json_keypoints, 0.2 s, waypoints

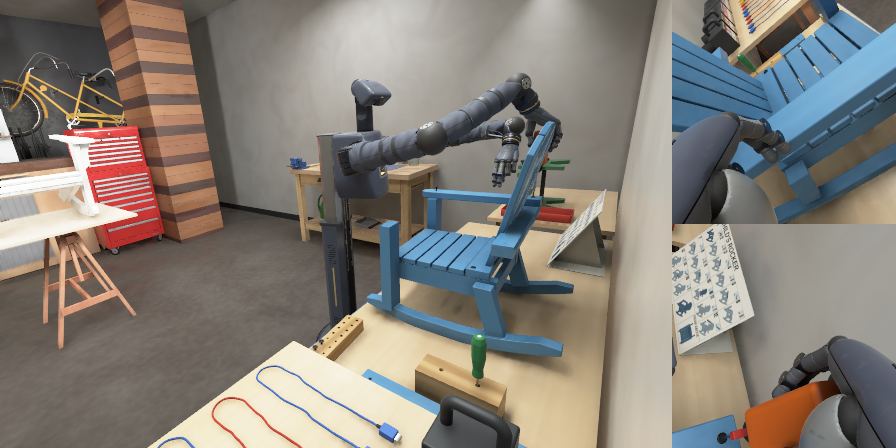R 675 -119 527, -1 -1 -100, 86 52 -1, 36, tips -3 19 122, 21 65 124, 8 75 126, -13 68 122, -28 67 109. L 579 -1 398, 0 0 -100, 25 97 0, 73, tips 15 -3 125, 24 -91 126, 7 -91 126, -10 -40 65, -21 -39 60. Base. Camera 494 -1383 664, -39 87 -30, 92 38 -7
{"right": {"points": [676.1, -118.1, 647.1, 651.4, -133.3, 527.3, 699.4, -104.3, 526.8], "thumb": [-2.7, 19.1, 122.0], "index": [20.8, 65.3, 124.3], "middle": [8.0, 75.1, 125.6], "ring": [-12.9, 68.1, 122.2], "little": [-27.5, 66.9, 109.2]}, "left": {"points": [579.2, -0.1, 517.7, 591.1, 44.5, 397.5, 567.5, -45.6, 397.8], "thumb": [15.1, -2.8, 124.7], "index": [24.1, -91.0, 125.7], "middle": [6.6, -91.0, 125.7], "ring": [-9.5, -39.7, 65.4], "little": [-21.3, -38.9, 59.8]}, "base": [0.0, 0.0, 0.000]}

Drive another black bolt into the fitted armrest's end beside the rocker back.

{"right": {"points": [675.9, -119.8, 650.1, 658.3, -130.5, 530.3, 692.4, -110.9, 530.0], "thumb": [25.2, 52.5, 113.5], "index": [19.8, 57.8, 122.3], "middle": [4.5, 60.1, 121.4], "ring": [-11.9, 61.3, 120.4], "little": [-27.4, 66.8, 109.2]}, "left": {"points": [578.7, -0.1, 518.0, 590.7, 44.7, 397.9, 567.0, -45.9, 398.2], "thumb": [15.0, -2.2, 124.7], "index": [24.0, -91.2, 125.7], "middle": [6.6, -91.1, 125.8], "little": [-20.6, -39.0, 59.4]}}
